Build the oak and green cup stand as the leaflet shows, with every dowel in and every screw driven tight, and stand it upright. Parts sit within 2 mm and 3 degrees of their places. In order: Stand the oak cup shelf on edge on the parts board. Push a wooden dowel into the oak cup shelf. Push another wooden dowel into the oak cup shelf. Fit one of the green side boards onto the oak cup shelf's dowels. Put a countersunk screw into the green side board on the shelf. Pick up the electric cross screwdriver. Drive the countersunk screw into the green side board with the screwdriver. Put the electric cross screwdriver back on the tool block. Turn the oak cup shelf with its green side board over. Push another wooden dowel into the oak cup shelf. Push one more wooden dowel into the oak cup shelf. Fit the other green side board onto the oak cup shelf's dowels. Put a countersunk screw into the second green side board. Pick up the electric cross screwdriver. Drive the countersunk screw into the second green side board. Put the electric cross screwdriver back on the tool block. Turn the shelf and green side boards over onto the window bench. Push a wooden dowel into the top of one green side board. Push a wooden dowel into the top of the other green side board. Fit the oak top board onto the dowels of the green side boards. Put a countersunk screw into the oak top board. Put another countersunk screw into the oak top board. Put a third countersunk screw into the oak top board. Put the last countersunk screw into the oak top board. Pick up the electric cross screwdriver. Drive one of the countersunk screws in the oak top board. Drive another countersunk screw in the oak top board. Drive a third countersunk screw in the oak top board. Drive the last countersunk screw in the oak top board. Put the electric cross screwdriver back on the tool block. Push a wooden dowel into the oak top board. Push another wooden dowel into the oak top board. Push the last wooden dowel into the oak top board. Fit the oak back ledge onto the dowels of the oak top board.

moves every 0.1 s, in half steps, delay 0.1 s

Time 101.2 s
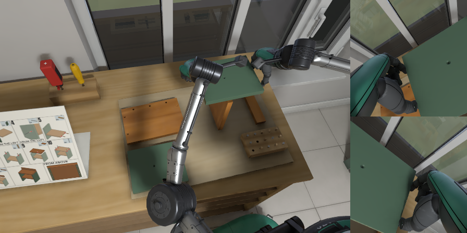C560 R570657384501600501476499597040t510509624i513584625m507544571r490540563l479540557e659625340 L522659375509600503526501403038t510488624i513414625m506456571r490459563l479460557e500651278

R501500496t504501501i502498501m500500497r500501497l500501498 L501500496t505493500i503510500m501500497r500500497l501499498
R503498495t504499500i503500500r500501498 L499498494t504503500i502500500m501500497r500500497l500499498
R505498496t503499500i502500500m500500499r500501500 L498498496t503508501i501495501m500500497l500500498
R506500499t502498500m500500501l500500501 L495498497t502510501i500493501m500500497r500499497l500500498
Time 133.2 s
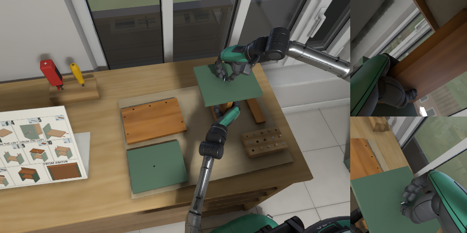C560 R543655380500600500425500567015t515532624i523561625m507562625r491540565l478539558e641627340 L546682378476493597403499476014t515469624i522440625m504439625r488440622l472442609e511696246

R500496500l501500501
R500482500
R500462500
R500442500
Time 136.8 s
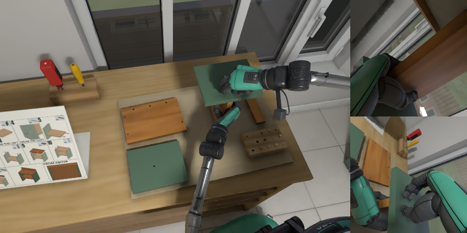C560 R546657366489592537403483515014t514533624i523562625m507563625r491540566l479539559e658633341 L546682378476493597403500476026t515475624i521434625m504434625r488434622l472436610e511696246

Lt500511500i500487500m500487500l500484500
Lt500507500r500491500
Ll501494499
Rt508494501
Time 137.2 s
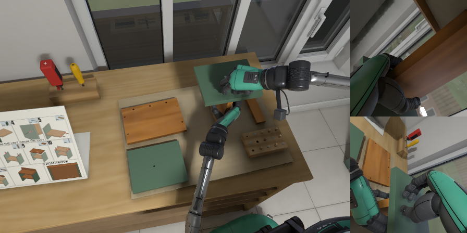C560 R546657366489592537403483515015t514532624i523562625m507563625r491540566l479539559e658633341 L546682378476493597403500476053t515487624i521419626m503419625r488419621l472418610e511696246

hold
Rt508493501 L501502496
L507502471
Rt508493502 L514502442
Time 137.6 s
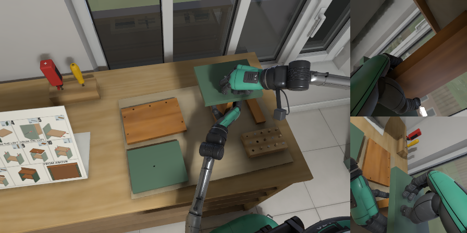C560 R546657366489592537403483515015t514532624i523562625m507563625r491540566l479539559e658633341 L546682377476493597403500476054t515488624i521419626m503419625r488418622l473416609e511696245

L517498427
L517498423
Rt509494502 L518500426
L516502432
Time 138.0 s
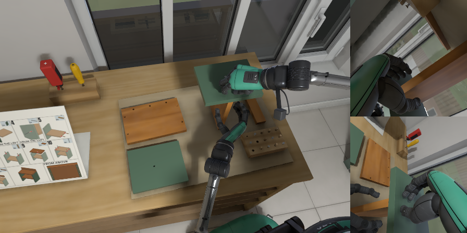C560 R546657366489592537403483515016t514531624i523562625m507563625r491540566l479539559e658633341 L549682362476493597403500476054t515488624i521419626m503419625r488418622l473416609e515701233

L510500456e514506457
Le509502482
Rt509493501
hold
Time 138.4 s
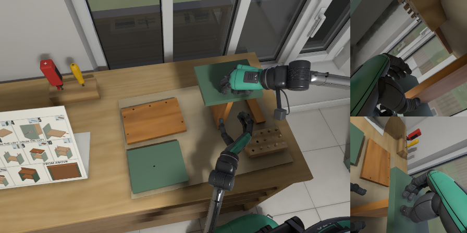C560 R546657366489592537403483515015t515532625i523562625m507563625r491540566l479539559e658632341 L551682354476493597403500476054t515488624i521419626m503419625r488418622l473416609e517703223

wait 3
L497500501
hold
Rt509493501
hold
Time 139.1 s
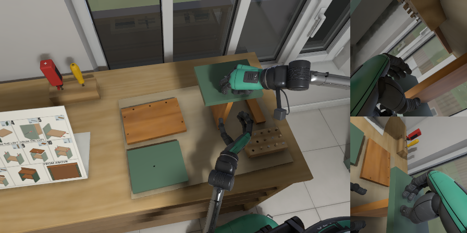C560 R546657366489592537403483515016t515531624i523562625m507563625r491540566l479539559e658632341 L551682354476493597403500475054t515488624i521419626m503419625r488418622l473416609e517703223

hold
Rt510493502 L480500472491492485500
L459500446483482467500e574522434
Rt509494502 L446502443480476461500
L441502459483474460500
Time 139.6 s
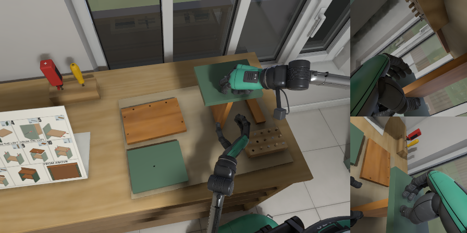C560 R546657366489592537403483515016t515531624i523562625m507563625r491540566l479539559e658632341 L547682348470502595405509470054t515488624i521419626m503419625r488418622l473416609e524705217

L434500483484472459500e569512486
L429500506487472458500e549510513
L427498519490472457500e534510532
Rt509493502 L428496522492474457500e527508539
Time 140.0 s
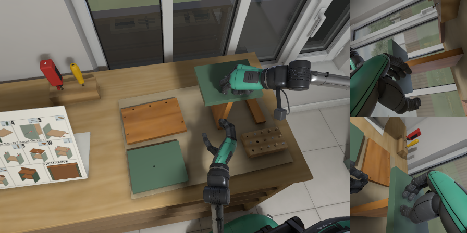C560 R546657366489592537403483515015t515532624i523562625m507563625r491540566l479539559e658632341 L533683343456523587418531451054t515488624i521419626m503419625r488418622l473416609e537707212

L431494522495474456500e523506541
L431492522497472457500e521504545
L432492520497472457500e518504545
R500516500497500501500t509493501 L433490518500474457500e515502546
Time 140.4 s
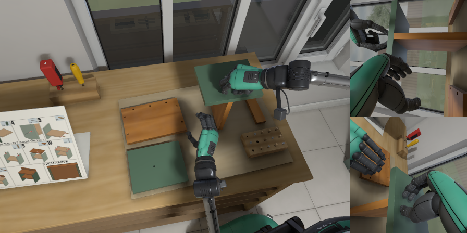C560 R546657366489592537403483515015t515531625i523562625m507563625r491540566l479539559e658632341 L518683347451541577442551436054t515488624i521419626m503419625r488418622l473416609e541709221

L436490518504474457500e513500542
L437488516507472457500e511498541
R498516499 L438488514509472458500e510496543
L439486513510474459500e509496542
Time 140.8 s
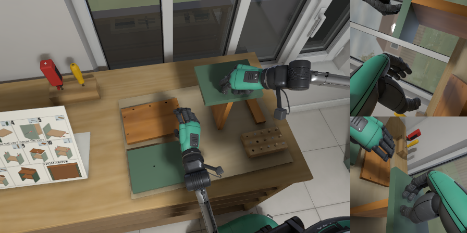C560 R546657366489592537403482515016t515531624i523562625m507563625r491540566l479539559e658633341 L504681350453555569474566430054t515488624i521419626m503419625r488418622l473416609e543709230

L442486512512474460500e507494540
L442486512515474459500e505494539
L443484510516474460500e505492537
L442484508518476462500e505492537
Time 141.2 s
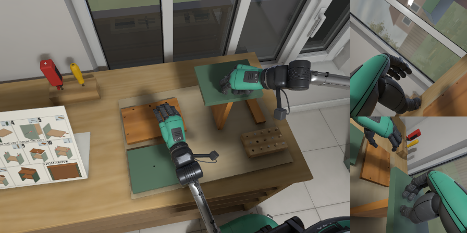C560 R546657366489592537403482515016t515531624i523562625m507563625r491540566l479539559e658633341 L492679353458562566508575435054t515488624i521419626m503419625r488418622l473416609e544707239

L442484508521476461500e505490537
L443484506522474462500e505490537
L445484507522474462500e504488538
L445484507522474462500e500486540
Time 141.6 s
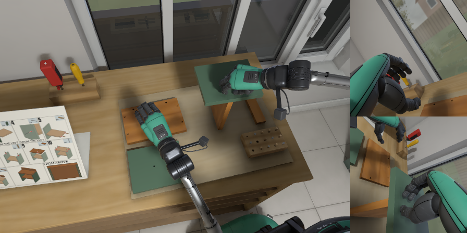C560 R546657366489592537403482515016t515531624i523562625m507563625r491540566l479539559e658632341 L481676354464563569540577450054t515488624i521419626m503419625r488418622l473416609e545706246

L444484509522476462500e497484541
Rt508493502 L444484509522476462500e496482543
L445484511524476463500e491480542
L442484515526474464500e489478543
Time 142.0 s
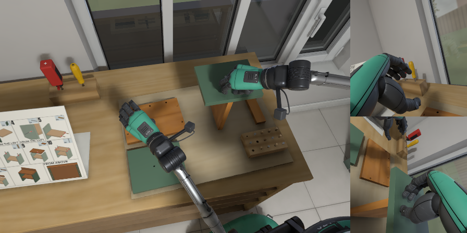C560 R546657366489592537403482515016t515531624i523562625m507563625r491540566l479539559e658632341 L470672356470561573567568472054t515488624i521419626m503419625r488418622l473416609e544702255

L442484519528474468500e486476543
Rt508493501 L440484523530476469500e483472544
L439484527531476470500e480468545
L440482530534474470500e478464545
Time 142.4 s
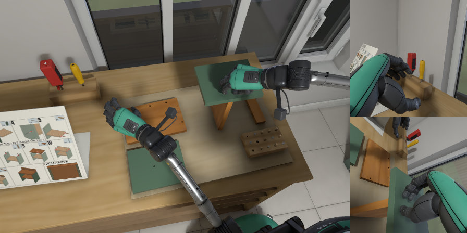C560 R546657366489592537403482515016t515531625i523562625m507563625r491540566l479539559e658633341 L458669360470552580585552497054t515488624i521419626m503419625r488418622l473416609e540697263

Rt507494501 L441484531534474470500e473462545
L440484533533474471500e467460543
L440484533533474471500e462456540
L439484532533474471500e454450537
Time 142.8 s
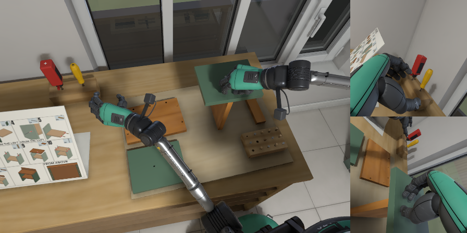C560 R546657366489592537403482515016t515531624i523562625m507563625r491540566l479539559e658633341 L445665366465539585592531523054t515488624i521419626m503419625r488418622l473416609e535689273

L440482533533476471500e448444533
L444484530532476473500e446444527
L464490519521484483500e465462517
hold
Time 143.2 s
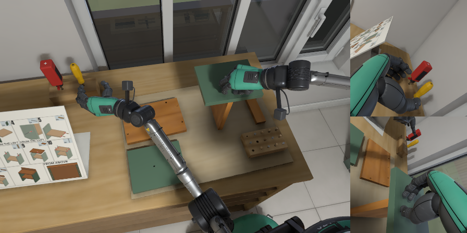C560 R546657366489592537403482515016t514531624i523562625m507563625r491540566l479539559e658633341 L433660373457526587590504543054t515488624i521419626m503419625r488418622l473416609e524678279

Rt507494502
L500500500
Rt507495502
L498502499
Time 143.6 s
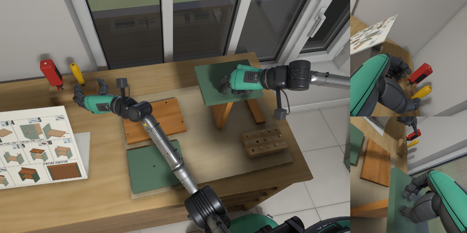C560 R546657366489592537403482515016t514531624i523562625m507563625r491540566l479539559e658633341 L431660374455524586589500546054t515488624i521419626m503419625r488418622l473416609e523677280

L498502499 B500502498
Rt506494501 L498502496500498500500 B500503496
R497516501498498499500 L496500492 B500504495
R494516501 L497502491500498500500 B500505494
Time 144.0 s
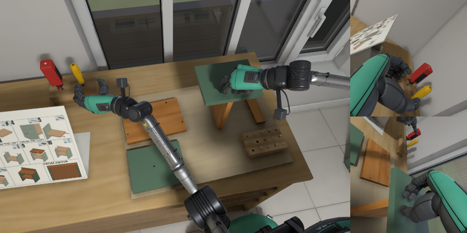C560 R546657366489592537403482515015t514532624i523562625m507563625r491540566l479539559e658633340 L431660374455524586589500546054t515488624i521419626m503419625r488418622l473416609e522677280

R497516501497498501500 L497500491500496500500 B500506493
R497516501497496501500 L496502488 B499507491
R496514502 L495502485500496500500 B499508490
R494514501498496499500 L495502482500496500500 B499509488
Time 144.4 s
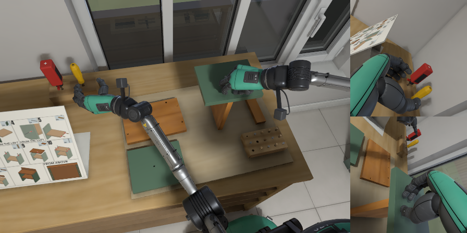C560 R546657366489592537403482515015t514532624i523562625m507563625r491540566l479539559e658633338 L431660374456524586589500546054t515488624i521419626m503419625r488418622l473416609e522678280

R493514500498494499500 L493502481500494500500 B500510487
R494514501497494501500 L493502481500494500500 B500511486
R494514501499494502500 L493502478500494500500 B500512485
R494516501500494500500 L492502476498494499500 B499513484
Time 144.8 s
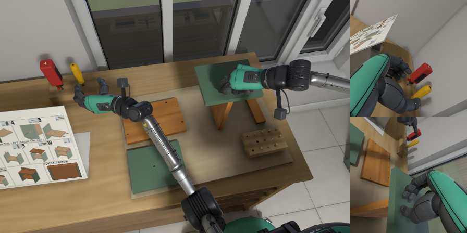C560 R546657366489592537403482515016t515531624i523562625m507563625r491540566l479539559e657633334 L431660374455524586589500546054t515488624i521419626m503419625r488418622l473416609e520680280

R494516501498494499500 L493500474500494500500 B499514483
R493516500498494499500 L491500473500492500500 B499514483
R493514500497494501500 L491502473500492500500 B500515482
R493514500497492501500 L491500473500492500500 B500516481
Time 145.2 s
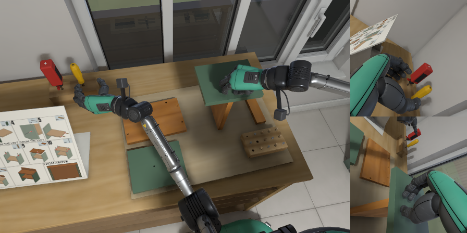C560 R546657366489592538403482515016t514531624i523562625m507563625r491540566l479539559e656634329 L431660373455524586589500546054t515488624i521419626m503419625r488418622l473416609e518682280

R493516500497492501500 L493500471500492500500 B499516479
R493516500498492499500 L492502468500492500500 B499516479
R496516499498492499500t506495502 L493502467500492500500 B499517479
R493514500497492501500 L492500468500492500500 B499518479
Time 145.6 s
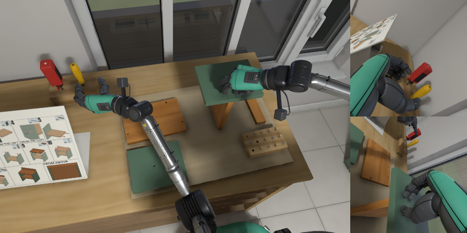C560 R547657366489592538403482515016t514531624i523562625m507563625r491540566l479539559e655634323 L432659374456524586589500546054t515488624i521419626m503419625r488418622l473416609e516685280

R490514501497492501500 L490502467500490500500 B499518478
R490516501497492501500 L490500467500490500500 B500518478
R493516500497490501500e497502501 L492502468500492500500 B500518478
R494516501497490501500 L492502468500492500500 B499518478
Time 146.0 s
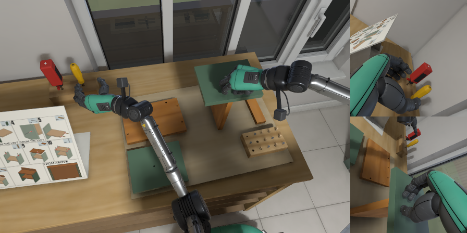C560 R546657366489592537403482515015t514532625i523562625m507563625r491540566l479539559e652635317 L431660374455524586589500546054t515488624i521419626m503419625r488418622l473416609e514687280

R493516503498492499500t506494501 L491502466500490500500 B499517477
R493516500498492499500 L491502466498490499500 B499517478
R493516500497492501500 L492500468500492500500 B499518478
R494514501497492501500 L491502470499492502500 B499518479
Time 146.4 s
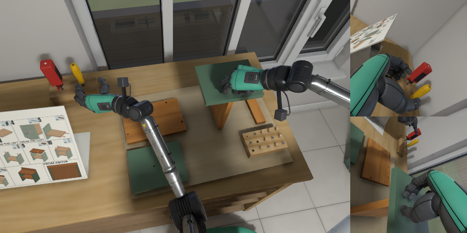C560 R547657366489592538403483515015t514532624i523562625m507563625r491540566l479539559e650634310 L432660374456524586589500546054t515488624i521419626m503419625r488418622l473416609e511690280

R493514500497492501500t507493501 L490502467500492500500 B500517479
R493514500497492501500 L492500468500492500500 B500516479
R494514501497492501500 L494500472500492500500 B499516480
R494514501497492501500 L494500472500492500500 B499515481
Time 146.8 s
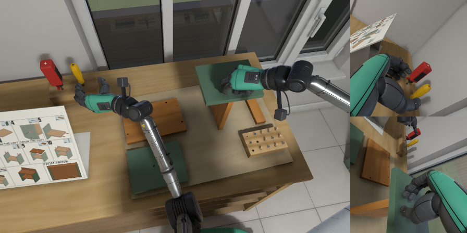C560 R547657366489592537403482516016t514531624i523562625m507563625r491540566l479539559e646635305 L432660374456524587589500545054t515488624i521419626m503419625r488418622l473416609e509692280

R494514498498492499500 L493498471500492500500e498510489 B499515482
R494514498498494499500t507495502 L493502474500492500500 B500514482
R493514500497494501500t507496502 L492502476500494500500 B500514483
R494514501497494501500 L495500478500494500500 B500513484
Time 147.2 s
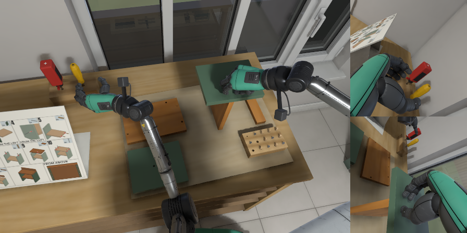C560 R547657366490592538403483516016t514531624i523562625m507563625r491540566l479539559e643636300 L432660374456524586589500546054t515488624i521419626m503419625r488418622l473416609e506694280

R497516501497494501500 L497500479500494500500 B499512485
R496516499497494501500 L496500481500494500500 B499511486
R497516501497494501500 L495500482 B499510488
R496514499 L495500485500496500500 B500509489
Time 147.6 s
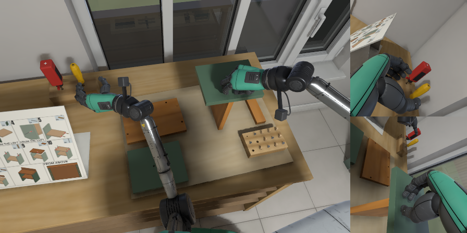C560 R547657366489592537403482516015t514532624i523562625m507563625r491540566l479539559e640636297 L432660374456524587589500545054t515488624i521419626m503419625r488418622l473416609e504695280

R496514499497496501500 L496502488500496500500 B500508490
L498502489500496500500 B500507491
R499514502497498501500t507494501 L497502491 B499506493
L498498492499498502500 B499504494
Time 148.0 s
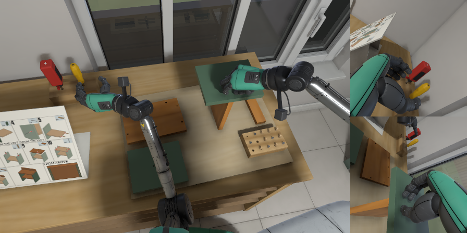C560 R547657366489592537403482516015t514532624i523562625m507563625r491540566l479539559e638637294 L432660375456524587589500545054t515488624i521419626m503419625r488418622l473416609e503696280

R497514501497498501500 L499498494 B500503495
R500514500 L501500496500498500500 B500502497
hold
hold
